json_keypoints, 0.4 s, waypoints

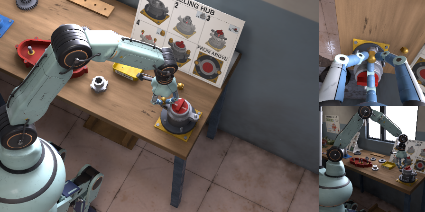R 387 -302 112, 0 0 -100, 97 -26 0, 15, tips 0 -16 145, 12 9 145, -15 5 145. Base. Camera -426 -791 1834, 40 25 -88, 54 -84 1
{"arm": {"points": [387.1, -301.3, 232.4, 369.8, -297.1, 112.5, 404.0, -306.1, 112.4], "thumb": [0.0, -16.4, 145.0], "index": [11.9, 9.4, 145.2], "middle": [-14.7, 4.9, 144.9]}, "base": [0.0, 0.0, 0.000]}

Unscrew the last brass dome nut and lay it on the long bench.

{"arm": {"points": [387.7, -301.6, 232.0, 378.4, -306.7, 112.0, 395.8, -295.8, 111.9], "thumb": [-1.0, 6.7, 131.0], "index": [-9.8, -14.0, 125.5], "middle": [15.7, -4.0, 124.0]}, "base": [-0.1, 0.2, 0.000]}
